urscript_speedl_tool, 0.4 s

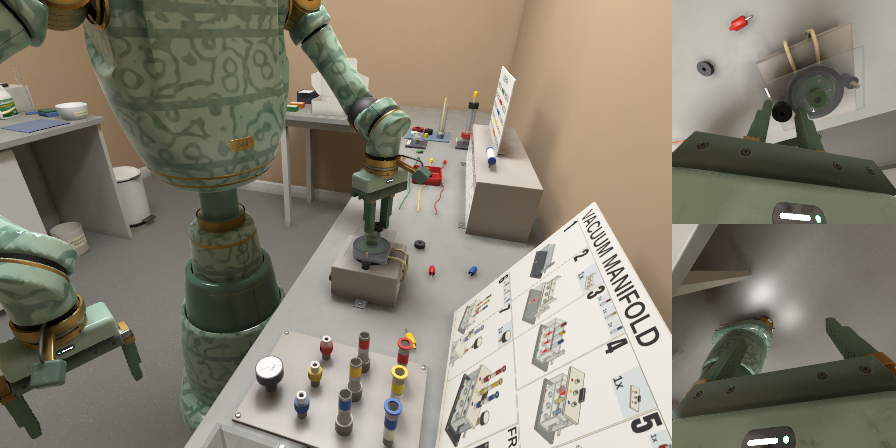R -326 446 319, 0 100 0, -71 0 -70, 110. L 92 367 666, 0 100 0, -78 0 -63, 33. Base. Camera 1282, 1 48 88, 100 -2 0

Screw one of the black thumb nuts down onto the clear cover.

speedl(in_tool([0.000, 0.000, 0.000, 0.00, 0.00, 0.00]), a=5) # right
rq_move(0) # right
speedl(in_tool([0.000, -0.001, -0.001, 0.00, 0.00, -0.72]), a=5) # left
rq_move(255) # left
set_base([0.000, 0.000, 0.000])
